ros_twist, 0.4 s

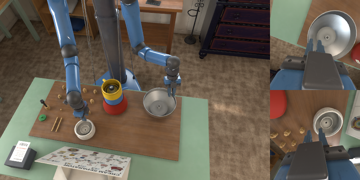R 615 16 109, 0 0 -100, 100 0 0, 26. L 398 526 151, 33 8 -94, 24 -97 0, 17. Base. Camera 1067 453 1197, -53 -13 -84, -17 98 -4

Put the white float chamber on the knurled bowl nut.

right_twist: {linear: {x: -0.001, y: 0.002, z: -0.018}, angular: {x: 0.00, y: 0.00, z: 0.00}}
right_gripper: {position: 0.027}
left_twist: {linear: {x: 0.000, y: 0.000, z: 0.000}, angular: {x: 0.00, y: 0.00, z: 0.00}}
left_gripper: {position: 0.017}
cmd_vel: {linear: {x: -0.001, y: -0.001}, angular: {z: -0.001}}
